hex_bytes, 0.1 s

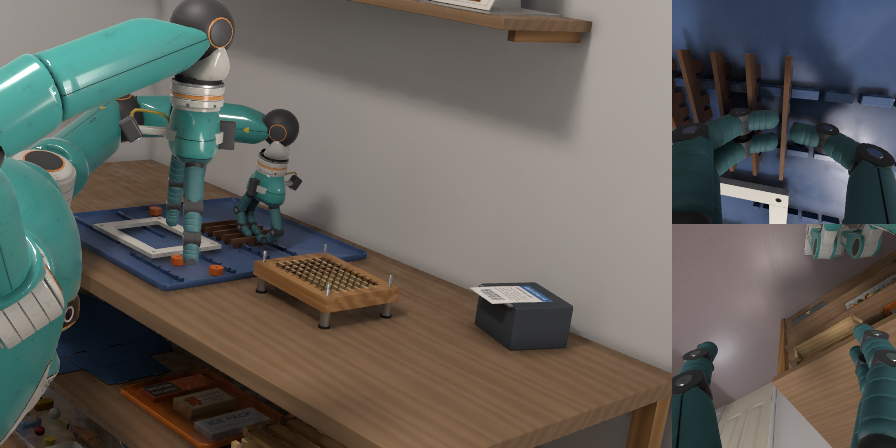R -133 368 1245, 0 100 0, -20 0 98, 126, tips 0 -75 146, 12 74 147, -12 74 147. L -88 622 2101, -11 99 12, 66 16 -73, 9, tips 0 14 129, 12 -13 131, -12 -13 130. Base. Camera 637, 3 26 96, 99 -11 0

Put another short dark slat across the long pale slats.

800800800800800800000800800800800800800800800800800800800800800800F118007E18018008247FB8008237FD800800800
